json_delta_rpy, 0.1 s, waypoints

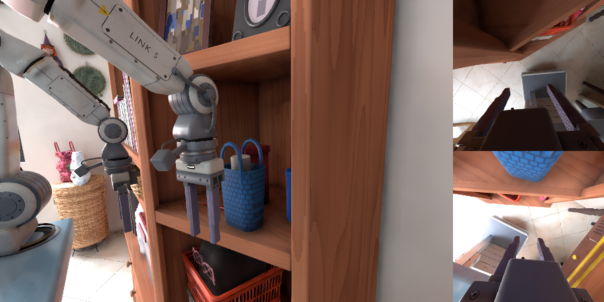R 601 -112 63, 1 -1 -100, 39 -92 1, 38. L 489 165 6, 0 0 -100, 0 -100 0, 80. Camera 453 -460 272, 50 85 -16, 86 -51 -5

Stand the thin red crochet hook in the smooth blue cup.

{"right": {"position": {"x": 25.0, "y": 89.4, "z": -17.2}, "rotation": {"roll": -0.9, "pitch": -0.9, "yaw": 29.6}, "grip": 0.30}, "left": {"position": {"x": -0.1, "y": -0.1, "z": -0.2}}}
